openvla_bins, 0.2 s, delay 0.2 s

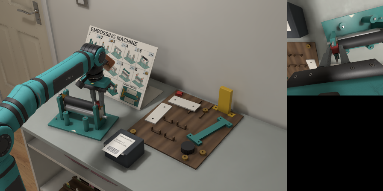R -191 26 1659, 3 82 58, -91 -22 36, 25. Base. Camera 1117, -3 -81 -58

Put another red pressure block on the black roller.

128 122 124 128 128 128 86 128 128 128
